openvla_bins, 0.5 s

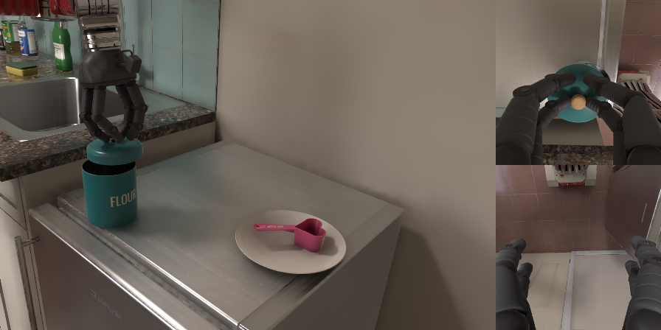R -425 -47 333, -7 91 41, 65 -27 71, 126, tips 18 -74 147, 18 74 147, -18 74 147, -18 -74 147. L -233 -56 780, 9 95 29, -65 28 -71, 7, tips 19 12 145, 18 -11 145, -18 -16 146, -18 17 146. Camera 457, 7 -91 -41

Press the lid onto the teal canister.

128 128 128 128 128 128 255 128 128 128 128 128 128 128 128 128 128 128 128 121 135 123 128 128 128 15 128 128 128 128 128 128 128 128 128 128 128 128
